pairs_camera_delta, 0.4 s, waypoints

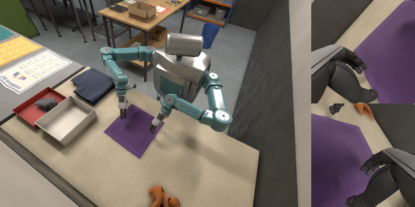R -208 59 984, -7 62 78, 4 78 -62, 66, tips 15 6 124, 21 86 125, 4 88 125. L 1 156 930, -9 63 77, 57 -60 56, 50, tips 15 -14 124, 21 -79 125, 4 -80 125. Base. Camera 1684, 7 -61 -79

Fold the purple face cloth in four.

R: position x=-22 y=+18 z=-2 rotation rx=-2.1 ry=+17.1 rz=+21.7 grip=-9 thumb thumb_x=+0 thumb_y=+4 thumb_z=+0 index index_x=+0 index_y=-3 index_z=+0 middle middle_x=+0 middle_y=-4 middle_z=+0 | L: position x=-30 y=+32 z=-16 rotation rx=+1.4 ry=-0.4 rz=-1.6 grip=+5 thumb thumb_x=+0 thumb_y=+3 thumb_z=+0 index index_x=+0 index_y=-3 index_z=+0 middle middle_x=+0 middle_y=-2 middle_z=+0 | base forward=+0 left=+0 turn_left=+0.0
